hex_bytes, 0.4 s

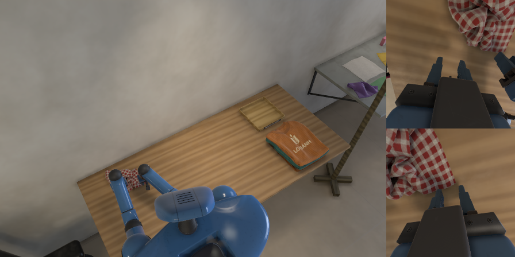R -377 1901 1132, -11 97 22, 89 0 46, 37. L -514 1835 1023, -5 99 9, 85 0 53, 37. Base. Camera 2741, -2 77 64, 100 3 0

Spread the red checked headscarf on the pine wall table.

8957DB84578D804A1BA388008008008008008009B0800800800
